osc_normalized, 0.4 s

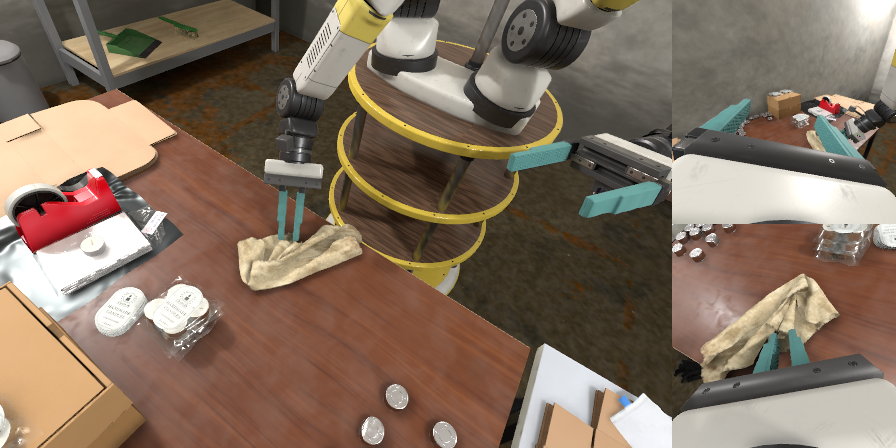R 616 -49 18, 54 40 -74, 59 -81 0, 18. L 515 292 316, 82 -57 -7, -57 -78 -26, 110. Camera 974 244 586, -59 -31 -75, -59 80 13

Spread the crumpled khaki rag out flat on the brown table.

[-0.002, 0.000, -0.001, 0.000, 0.000, 0.000, 0.84, 0.000, 0.000, 0.000, 0.000, 0.000, 0.000, -1.00]
